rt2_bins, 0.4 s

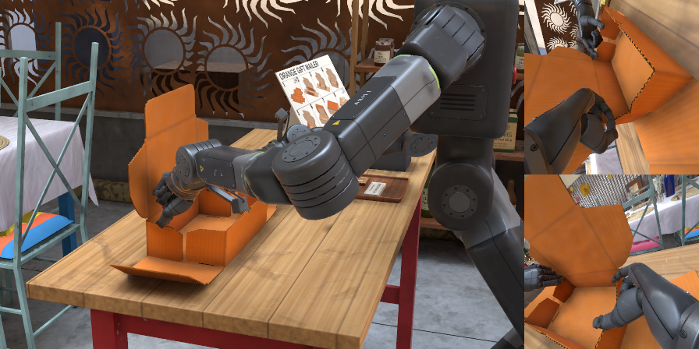R 471 -36 74, 1 89 -45, 100 -1 1, 54, tips 20 -2 125, 17 91 126, 6 43 71, -10 41 64, -21 39 57. L 517 218 75, 61 10 -78, -17 99 -1, 0, tips 17 -41 106, 19 -50 107, 7 -45 63, -10 -43 56, -22 -42 51. Base. Camera -70 1402 574, 29 -91 -29, -95 -31 0

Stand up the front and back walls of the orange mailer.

0 128 128 128 128 128 128 105 128 127 127 128 128 128 128 128 129 128 128 128 128 128 129 128 135 150 126 136 124 255 128 128 128 128 128 128 128 128 128 128 128 128 128 128 128 128 128 128
